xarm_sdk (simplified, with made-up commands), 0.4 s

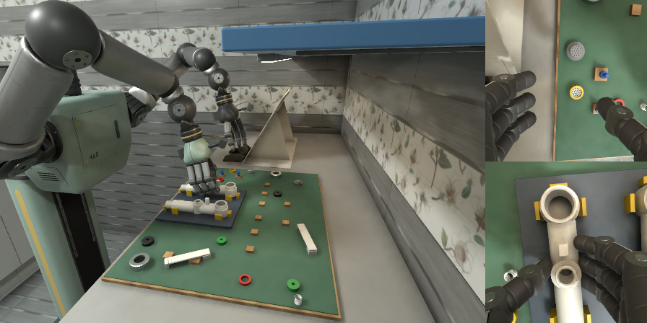R 478 -21 50, 31 -5 -95, -2 -100 5, 21, tips 0 -21 145, 23 16 146, 0 18 146, -23 19 147. L 501 207 106, 26 -13 -96, -3 -99 13, 60, tips 0 40 145, 23 -37 147, 0 -38 147, -23 -38 147. Base. Camera 711 -665 397, -19 91 -37, 98 20 -2
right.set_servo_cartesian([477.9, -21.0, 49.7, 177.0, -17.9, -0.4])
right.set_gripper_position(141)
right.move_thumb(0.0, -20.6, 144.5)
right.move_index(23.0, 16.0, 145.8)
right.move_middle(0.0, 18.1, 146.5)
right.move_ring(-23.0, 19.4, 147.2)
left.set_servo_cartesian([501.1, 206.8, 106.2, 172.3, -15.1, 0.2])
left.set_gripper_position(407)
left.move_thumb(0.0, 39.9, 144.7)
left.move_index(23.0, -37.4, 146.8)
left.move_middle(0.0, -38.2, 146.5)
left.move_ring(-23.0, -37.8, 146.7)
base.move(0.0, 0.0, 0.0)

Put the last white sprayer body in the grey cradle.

right.set_servo_cartesian([478.0, -20.9, 46.0, 177.5, -19.0, -1.0])
right.set_gripper_position(38)
right.move_thumb(0.0, -6.1, 138.5)
right.move_index(23.0, 10.5, 143.8)
right.move_middle(0.0, 6.6, 142.1)
right.move_ring(-23.0, 13.9, 145.2)
left.set_servo_cartesian([501.7, 207.1, 105.7, 172.3, -15.1, 0.2])
left.set_gripper_position(406)
left.move_thumb(0.0, 40.0, 144.6)
left.move_index(23.0, -37.8, 146.2)
left.move_middle(0.0, -38.3, 146.5)
left.move_ring(-23.0, -37.6, 146.2)
base.move(0.1, 0.0, 0.0)
